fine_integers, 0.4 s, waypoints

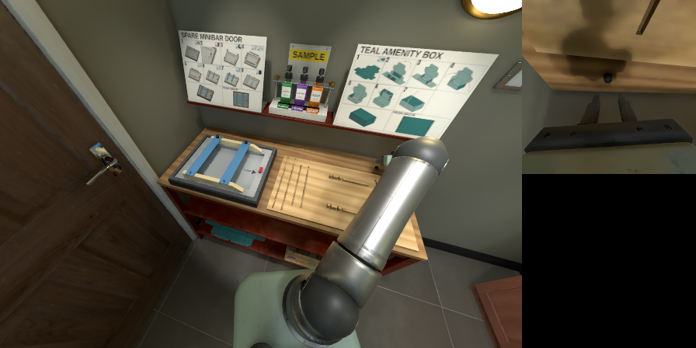R 607 -519 62, 68 -8 -73, 12 99 0, 32. Base. Camera 10 145 698, 65 -4 -75, -6 -100 0
60677,-51922,6194,1427,23897,-580,3238,0,0,0

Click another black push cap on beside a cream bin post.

60752,-51877,2172,1428,23890,-594,3238,11,-3,-2
